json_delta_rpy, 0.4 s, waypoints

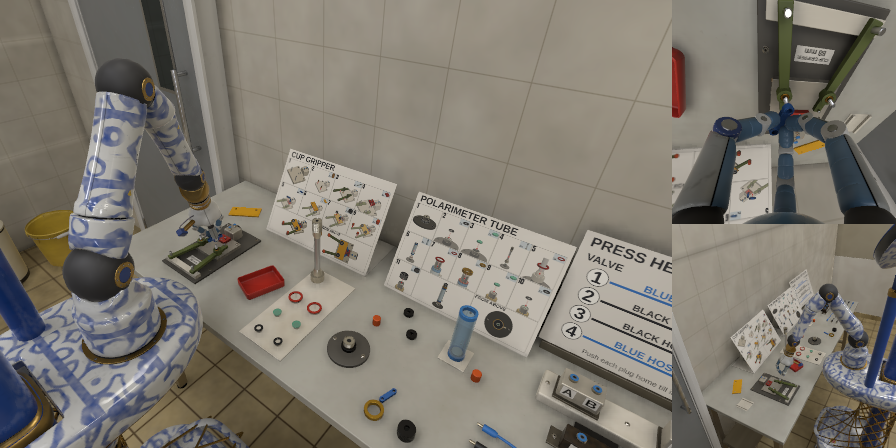R 441 218 906, 25 16 -96, 34 91 24, 6, tips 0 -14 145, 7 7 144, -7 7 143. Base. Camera -117 -667 1631, 66 49 -57, 61 -79 2

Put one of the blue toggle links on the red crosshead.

{"arm": {"position": {"x": 49.7, "y": 65.5, "z": -20.7}, "rotation": {"roll": 7.8, "pitch": 5.0, "yaw": -16.7}, "grip": 0.00, "thumb": {"thumb_x": 0.0, "thumb_y": 6.6, "thumb_z": -2.8}, "index": {"index_x": -4.5, "index_y": -5.7, "index_z": -3.5}, "middle": {"middle_x": 3.9, "middle_y": -5.3, "middle_z": -3.6}}}
